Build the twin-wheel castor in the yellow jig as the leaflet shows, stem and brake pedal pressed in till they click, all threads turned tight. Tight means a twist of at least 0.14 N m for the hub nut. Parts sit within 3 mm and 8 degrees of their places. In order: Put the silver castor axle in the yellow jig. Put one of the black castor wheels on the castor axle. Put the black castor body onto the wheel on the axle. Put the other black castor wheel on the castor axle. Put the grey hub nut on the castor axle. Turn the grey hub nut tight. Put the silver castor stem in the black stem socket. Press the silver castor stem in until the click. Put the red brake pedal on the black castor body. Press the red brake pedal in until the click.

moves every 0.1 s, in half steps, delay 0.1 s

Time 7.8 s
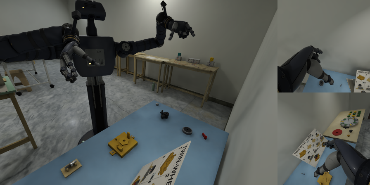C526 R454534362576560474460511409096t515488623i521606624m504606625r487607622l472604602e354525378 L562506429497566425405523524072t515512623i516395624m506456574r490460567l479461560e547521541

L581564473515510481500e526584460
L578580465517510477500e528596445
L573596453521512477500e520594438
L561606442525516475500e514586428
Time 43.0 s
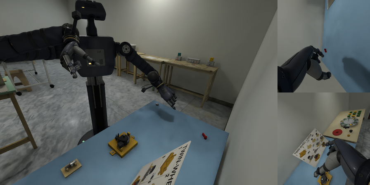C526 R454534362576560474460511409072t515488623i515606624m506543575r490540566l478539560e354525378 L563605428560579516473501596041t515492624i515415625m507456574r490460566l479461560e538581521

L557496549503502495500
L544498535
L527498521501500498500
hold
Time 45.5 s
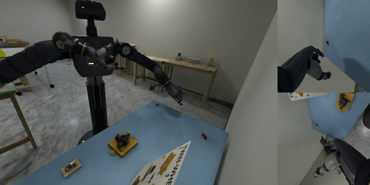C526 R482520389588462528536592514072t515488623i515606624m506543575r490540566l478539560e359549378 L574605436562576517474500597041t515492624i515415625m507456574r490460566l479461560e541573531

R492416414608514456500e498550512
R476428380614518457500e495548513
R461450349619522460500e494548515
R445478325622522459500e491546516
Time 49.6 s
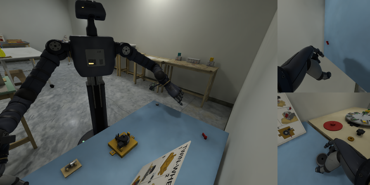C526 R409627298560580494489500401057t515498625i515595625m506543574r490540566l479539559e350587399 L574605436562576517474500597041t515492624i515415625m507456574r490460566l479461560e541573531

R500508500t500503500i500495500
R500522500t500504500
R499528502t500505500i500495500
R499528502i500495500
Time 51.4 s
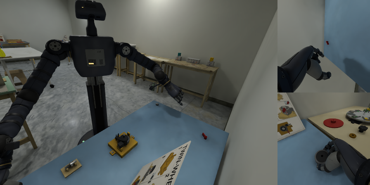C526 R410632299560580494490500401035t515511624i515578625m506544569r490540561l479540555e352588400 L574605436562576517474500597041t515492624i515415625m507456574r490460566l479461560e541573531

R549464545500480500500
R565468560500474500500m500500497r500501497l500501498
R571472566500472500500
R575474568500472500500m500500497l500501498
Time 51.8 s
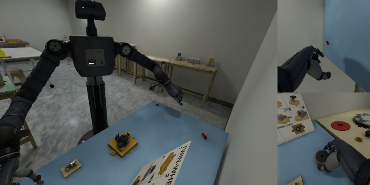C526 R421625309560580503505499400035t515511625i515578625m506544566r491540558l479541553e349589401 L574605436562576517474500597041t515492624i515415625m507456574r490460566l479461560e541573531

R577474569501472498500m500501498r499501499
R577476569501472498500
R577478569502470501500
R577476567502470501500m500501499r500502499
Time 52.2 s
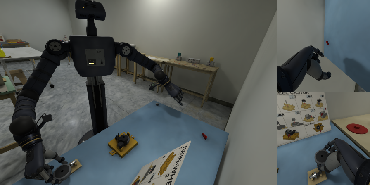C526 R438620325558580515526500403036t515511625i515578625m506544563r490541557l478541551e353590401 L574605436562576517474500597041t515492624i515415625m507456574r490460566l479461560e541573531

R576478566500472500500
R577480569501472498500
R577480569501472498500
R578482570500472500500
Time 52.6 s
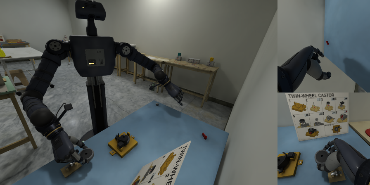C526 R456615340553580528547500412036t515511625i515578625m506545562r490543556l478541551e360591400 L574605436562576517474500597041t515492624i515415625m507456574r490460566l479461560e541573531

R578484570500472500500
R578484570500472500500
R578488570500472500500
R574490565500472500500e552492492
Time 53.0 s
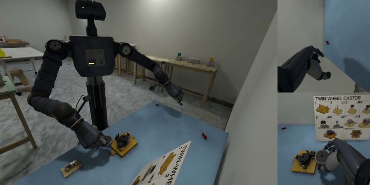C526 R473611356546580538565500424036t515511625i515578625m506545562r490543556l478541551e371590399 L574605436562576517474500597041t515492624i515415625m507456574r490460566l479461560e541573531

R567496561500476500500e549492494
R550504545500482500500
R529514527500488500500
R511514513
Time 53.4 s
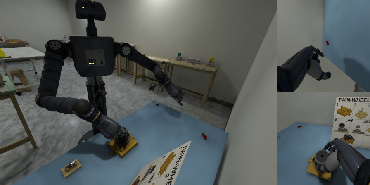C526 R486612367538580545576500435036t515511625i515578625m506545562r490543556l478541551e380589398 L574605436562576517474500597041t515492624i515415625m507456574r490460566l479461560e541573531

hold
R500500500501500498500
hold
hold
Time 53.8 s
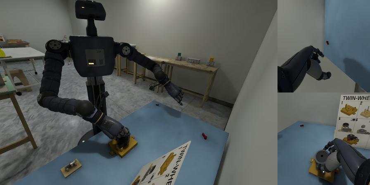C526 R487613368538580546577500436036t515511625i515578625m506545562r490543556l478541551e380590399 L574605436562576517474500597041t515492624i515415625m507456574r490460566l479461560e541573531

R500502500
R500504500
R500506500502500501500
R500504500
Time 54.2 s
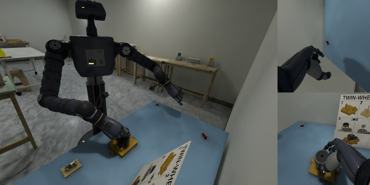C526 R487614368538580546577500436036t515511625i515578625m506545562r490543556l478541551e381590399 L574605436562576517474500597041t515492624i515415625m507456574r490460566l479461560e541573531

R500504500
R498506499
R498506499
R500506500
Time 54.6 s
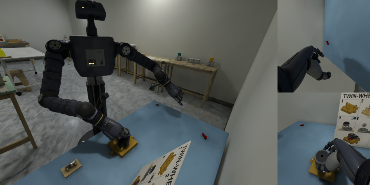C526 R487615368538580547577501436036t515511625i515578625m506545562r490543556l478541551e381590399 L574605436562576517474500597041t515492624i515415625m507456574r490460566l479461560e541573531

R500504500
hold
hold
R500508500
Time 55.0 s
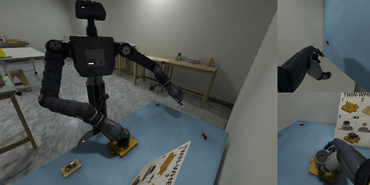C526 R487616368538580547577501436036t515511625i515578625m506545562r490543556l478541551e381590399 L574605436562576517474500597041t515492624i515415625m507456574r490460566l479461560e541573531

R500514500
R500516500
R500516500
R500514500
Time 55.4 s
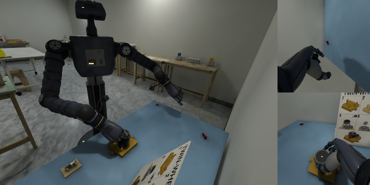C526 R487619368538580547577501436036t515511625i515578625m506545562r490543556l478541551e381591400 L574605436562576517474500597041t515492624i515415625m507456574r490460566l479461560e541573531

R500508500
R499504502
R499504502
R498502499
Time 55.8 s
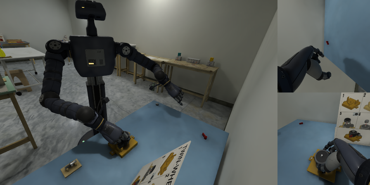C526 R487621368538580547577501436036t515511625i515578625m506545562r490543556l478541551e381592401 L574605436562576517474500597041t515492624i515415625m507456574r490460566l479461560e541573531

hold
hold
R500500500t501510499i501491499 L489506517496496507500t500495500i500505500
Rt500501500i500499500 L476512535491492516500
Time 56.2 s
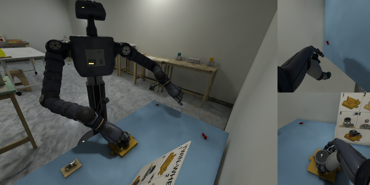C526 R487621368538580547577501436036t515511625i515578625m506545562r490543556l478541551e381592401 L574605437562577517474500596041t515492624i515415625m507456574r490460566l479461560e541572533

Rt500499500i500501500 L466518550490490522500i500505500
R499494502t500497500i500503500 L460522558487488527500t500501500i500501500
R500476500t500496500i500503500 L460526560487486529500t500493499i500508499m500500499r500500499l500499499
R493458501t500495500i500507500m500499503r500499502l500499501 L468526560488486530500t500498500i500501500m499500500r500500501l500499500
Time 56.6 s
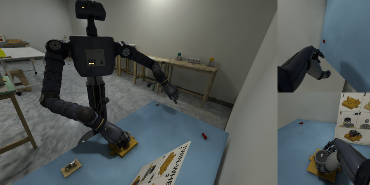C526 R487620368538580547577501436040t515508624i515581625m506545562r490543556l478541551e381591400 L566610448545588514466503594035t515488624i515420625m507456574r490460566l479461560e535570546

R464454508500498500500t500498500m500499506r500497503l501497503 L476528557488486530500t500493500i500506500m500500499r500500499
R432460513r500498506l500498505 L478528557487486529500t500501500i500497500m500500501r500500501l501500500
R411470518500498500500m500500506r500499504 L474530561487484529500
R403476520501496498500m500500505l500500502 L466532563489486528500t500503500
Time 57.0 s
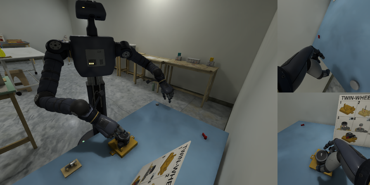C526 R477611370538580547578501437046t515505624i515587625m506544568r490540561l478539555e368591400 L559616461522597508455503589028t515483624i515423625m506456574r490460566l479460559e521575559

R399482523m500499505r500500502l501500502 L456534560488488526500
R397484522503496499500 L453534554490488522500
R398486520r500500502l501500502 L459530537493492517500
R398488520500496500500r500500502l500500502 L472526519496496512500
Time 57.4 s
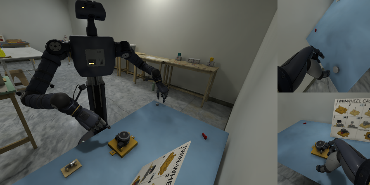C526 R455606375537579548579500438045t515505624i515588625m506543574r490540563l479539557e347591404 L549624473504600501446501584031t515485624i515421625m506456575r490460566l479461559e505576569

R400490521500494500500r500500502 L485516506
R400490521r500500502
R398488520503496499500 L500500500
R398488520503496499500
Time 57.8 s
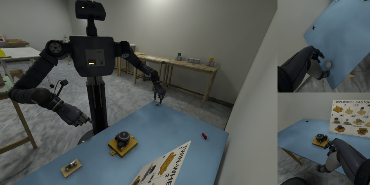C526 R433604380536580548580500440045t515505624i515588625m506543574r490540566l479539559e326585412 L546627474500600500446500584031t515485624i515421625m506456575r490460566l479461559e504577569

R403490520503496499500
R413492519
R433494514
R454496509500498500500
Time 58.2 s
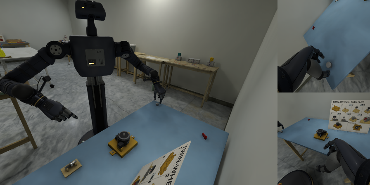C526 R412602385536579550581500442045t515505624i515588625m506543574r490540566l479539559e309573421 L546627475500600500446500584031t515485624i515421625m506456575r490460566l479461559e504577569

R476498503
R493498501502498501500
R500500500
hold
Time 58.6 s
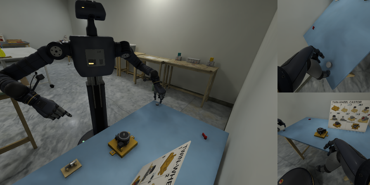C526 R408601386535579550582500443045t515505624i515588625m506543574r490540566l479539559e307571422 L546627475500600500446500584031t515485624i515421625m506456575r490460566l479461559e504577569

L500502500t500495500i500504500
L498512499i500505500
L498524499t500495500
L500528500t500496500i500504500
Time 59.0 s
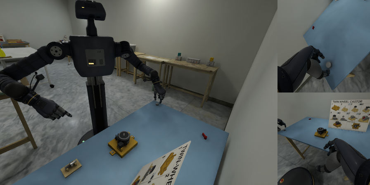C526 R408601386535579550582500443045t515505624i515588625m506543574r490540566l479539559e307571422 L546628474500600500446500584025t515481624i515425625m506456575r490460566l479461559e503578569

L500526500t500497500i500504500
L500520500t500497500i500504500
L500514500t500496500i500504500
L500506500i500504500
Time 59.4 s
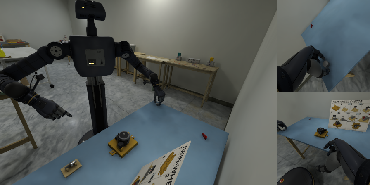C526 R408601386535579550582500443045t515505624i515588625m506543574r490540566l479539559e307571422 L546634474500600500446500584019t515477624i515429625m506456575r490460566l479461559e502579568

Lt500496500i500504500
Lt500496500i500504500
Lt500496500i500505500
Lt500496500i500505500
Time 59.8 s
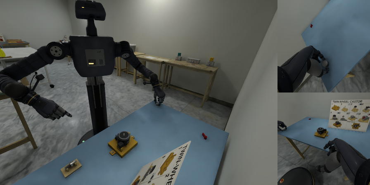C526 R408601386535579550582500443045t515505624i515588625m506543574r490540566l479539559e307571422 L546634474500600500446500584013t515473624i515432626m506456575r490460566l479461559e502579568

Lt500499500i500502500
Lt500496498i501506498m500500498r500500499
Lt500491497i501510497m500500497r500500497l500500497
Lm500500497
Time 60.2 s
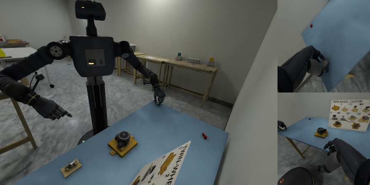C526 R408601386535579550582500443045t515505624i515588625m506543574r490540566l479539559e307571422 L546634474500600500446500584012t515472624i515434625m506456574r490460566l479461559e502579568

Lt501491498m500500497r500500497
Lm500500497r500500497l501500498
Lm500500497r500500497l501499498
Lm500500497r500500497l500499498
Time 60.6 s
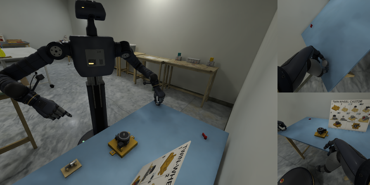C526 R408601386535579550582500443045t515505624i515588625m506543574r490540566l479539559e307571422 L546634474500600500446500584011t515471624i515435625m506456570r490460562l479460556e502579568

hold
Lm500500497r500499497l500500498
L500498500
L503486495m500500497l500499498
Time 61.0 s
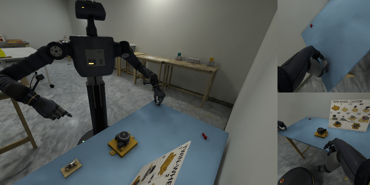C526 R408601386535579550582500443045t515505624i515588625m506543574r490540566l479539559e307571422 L546634474500600500446500584011t515471624i515435625m507456566r490459558l479460553e502579568

L506472485m500500497r499499498
L503468456
L499468427
L492472409m500499499r500498499l500500499
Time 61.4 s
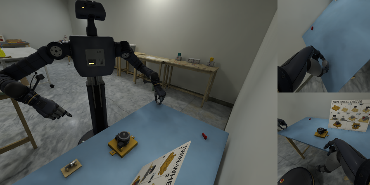C526 R408601386535579550582500443045t515505624i515588625m506543574r490540566l479539559e307571422 L546627465500600500446500584011t515471624i515435625m507456563r490458556l478458552e509582562

L482476404
L470478404498498499500
L462480407
L453480411
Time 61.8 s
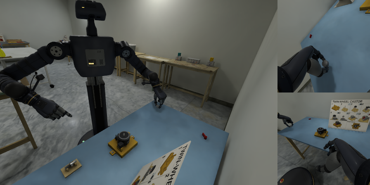C526 R408601386535579550582500443045t515505624i515588625m506543574r490540566l479539559e307571422 L540623444500600500445500583011t515471624i515435625m507455562r490457556l478458551e520590544

L446482414
L440482418
L434482424
L427482429
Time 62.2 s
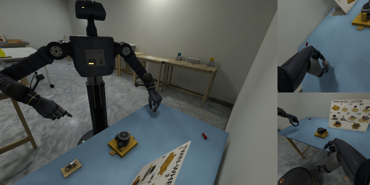C526 R408601386535579550582500443045t515505624i515588625m506543574r490540566l479539559e307571422 L527619426500600500445500583011t515471624i515435625m507455562r490457556l478458551e521599522

L426482431
L428482427
L434482424
L442482418
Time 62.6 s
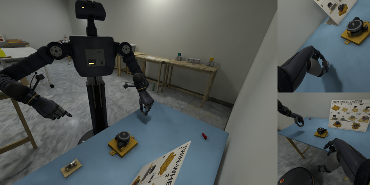C526 R408601386535579550582500443045t515505624i515588625m506543574r490540566l479539559e307571422 L511615410501600500445500583011t515471624i515435625m507455562r490457556l478458551e514605500

L446484414
L449486413
L450488412
L451490410e480476414
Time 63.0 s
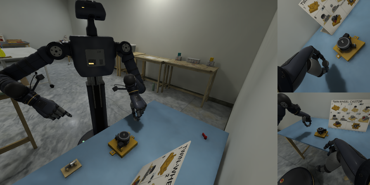C526 R408601386535579550582500443045t515505624i515588625m506543574r490540566l479539559e307571422 L499612391500600500445500583011t515471624i515435625m507455562r490457556l478458551e506604478

L451490410e504458418
L456494417498500499500e518448425
L463500430e509454437
L476510453497500501500e495478463
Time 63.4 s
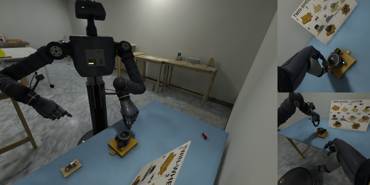C526 R408601386535579550582500443045t515505624i515588625m506543574r490540566l479539559e307571422 L489611373501600500445501583011t515471624i515435625m507455562r490457556l478458551e507594461

L486518476e491496486
L493514492
hold
hold
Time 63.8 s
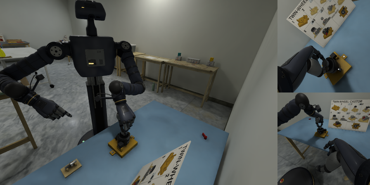C526 R408601386535579550582500443045t515505624i515588625m506543574r490540566l479539559e307571422 L487613369501600499445501583011t515471624i515435625m507455562r490457556l478458551e506593459

L502500501
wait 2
L502504501
L502508501
hold
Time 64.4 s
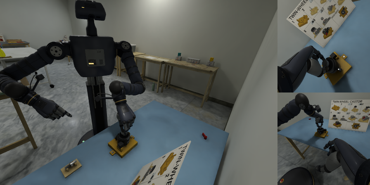C526 R408601386535579550582500443045t515505624i515588625m506543574r490540566l479539559e307571422 L487614369501600499445501583011t515471624i515435625m507455562r490457556l478458551e506593460

L500504500
L500506500
L499506502
L501506503
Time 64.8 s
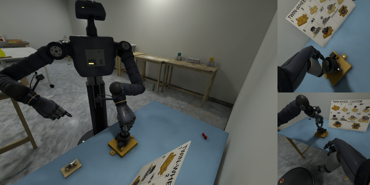C526 R408601386535579550582500443045t515505624i515588625m506543574r490540566l479539559e307571422 L487615369501600499445501583011t515471624i515435625m507455562r490457556l478458551e506594460

L502506501
hold
L500502500
hold
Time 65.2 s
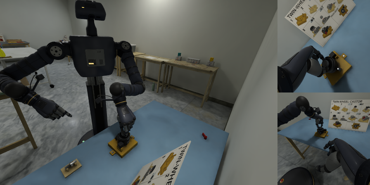C526 R408601386535579550582500443045t515505624i515588625m506543574r490540566l479539559e307571422 L487616369501600499445501583011t515471624i515435625m507455562r490457556l478458551e506594460

hold
L500502500502500501500t500489497i502511497
L500502500502504501500
L503502499502524501500i502512497
L504502500502548501500t501489497
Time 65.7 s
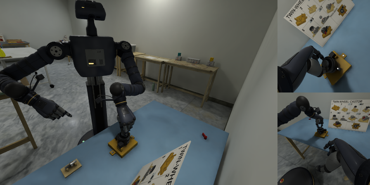C526 R408601386535579550582500443045t515505624i515588625m506543574r490540566l479539559e307571422 L487616369500600500452500587011t515471624i515435625m507455562r490457556l478458551e507594461

L504502500500574500500
L503502499500594500500
L501502498501602503500
L501502498501604503500
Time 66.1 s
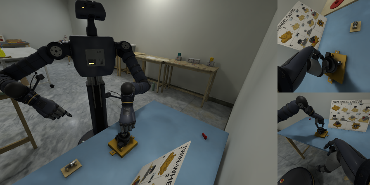C526 R408601386535579550582500443045t515505624i515588625m506543574r490540566l479539559e307571422 L488616369501600501515499599010t516471624i515435625m507455562r490457556l478458551e519589465

L501502498499604502500
L501502498499604502500
L500502500499604502500
L498502499499606502500
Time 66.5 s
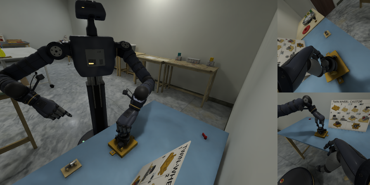C526 R408601386535579550582500443045t515505624i515588625m506543574r490540566l479539559e307571422 L488616369501600500580499560010t516471624i515435625m507455562r490457556l478458551e522579457

L498502499502606501500
L500502500502602501500
L499502502500584500500t499489497
L501500503500562500500
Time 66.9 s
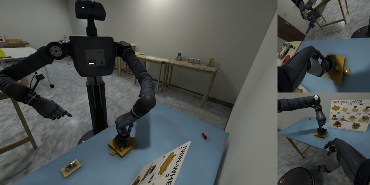C526 R408601386535579550582500443045t515505624i515588625m506543574r490540566l479539559e307571422 L487616369500600499600500491010t516471624i515435625m507455562r490457556l478458551e511567441

L501500503500536500500
hold
hold
hold
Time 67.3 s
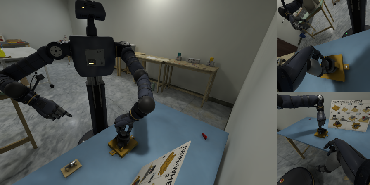C526 R408601386535579550582500443045t515505624i515588625m506543574r490540566l479539559e307571422 L487616369500600499597500475010t516470624i515435625m507455562r490457556l478458551e507563437

Lt499492498i501509498
L500500500501496498500t500497499i501503499
L500498500501476498500t500501500i500499500
L499498502500452500500t500502500i500498500
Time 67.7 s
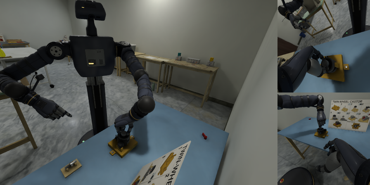C526 R408601386535579551582500443045t515505624i515588625m506543574r490540566l479539559e307571422 L487616369501600500599499483012t516472624i515434625m507455562r490457556l478458551e509565439

L499500502499426502500t500502500i500497500
L500500500500406500500t500502500
L500500500500398500500
L498500499497396501500t500501500m500501503r500501502l500501501
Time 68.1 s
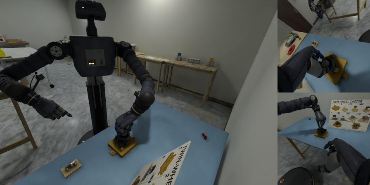C526 R408601386535579551582500443045t515505624i515588625m506543574r490540566l479539559e307571422 L487616369501600501588499547016t515474624i515431625m507455562r490457556l478458551e520578454

L498498499497396501500t500502500i500499500m500501506r500504504l501503503
L500498500499398502500r500501505l501502505
L500500500500398500500m500500506r500501503
L498502499500396500500m500500506r500500502
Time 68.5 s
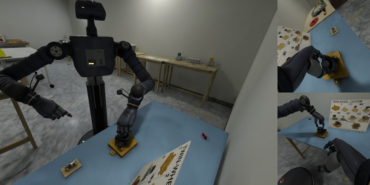C526 R408601386535579551582500443045t515505624i515588625m506543574r490540566l479539559e307571422 L487616369500600500529500596018t515476624i515430625m507456569r490459561l479461555e522586465

L499500497500396500500m500500502r500499504l500500502
L501500498500396500500m500500502r500499504
L500500500501396498500m499500502r500500502l500500502
L500500500501400498500r500501501
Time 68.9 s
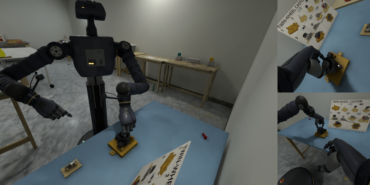C526 R408601386535579550582500443045t515505624i515588625m506543574r490540566l479539559e307571422 L487616369499600500453500588018t515476624i515430625m506456573r490459564l478461558e509592461

L501500503501416498500r500501501l501500502
L500502504503436499500m500500501
L498502504503464499500r500500501
hold
